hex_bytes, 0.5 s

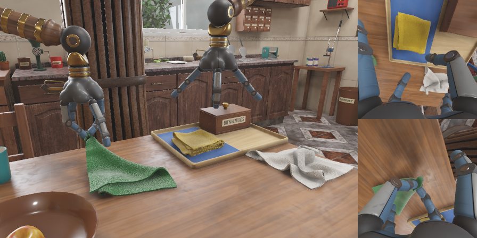R -295 283 746, 0 100 0, 68 0 73, 3, tips 0 -12 175, 116 0 177, -1 10 174, -116 0 177. L 129 200 842, -1 100 0, 11 0 99, 65, tips 0 43 179, 146 0 158, 0 -42 179, -143 0 160. Base. Camera 389, 0 30 95, 100 0 0

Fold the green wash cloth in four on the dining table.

8187F880780980780CFF3800800800800800800800800800800800800800800800800800800AAB800800800800800800800800800800800800800800800
